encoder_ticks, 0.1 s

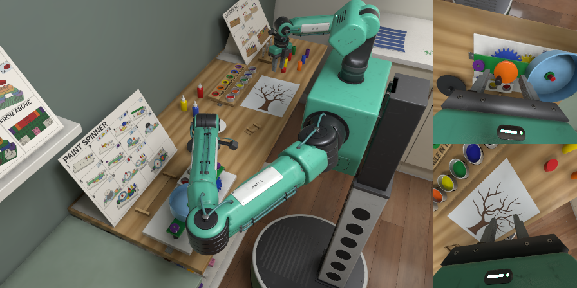R joints 76 90 -76 124 -90 90 62, 414 -458 123, 0 0 -100, -46 -89 -1, 38. L joints 77 67 -77 133 86 -94 65, 417 283 110, 0 0 -100, 0 100 0, 67. Torso joints 682. Base. Camera 0 1052 1050, 33 -66 -68, -90 -44 0
2911,3068,1186,3456,1023,3069,2749,38,2919,2807,1171,3560,3030,978,2792,67,682,0,0,2048

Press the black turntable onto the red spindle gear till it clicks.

2914,3067,1189,3455,1027,3074,2749,38,2980,2746,1165,3527,3075,949,2823,33,678,0,0,2048
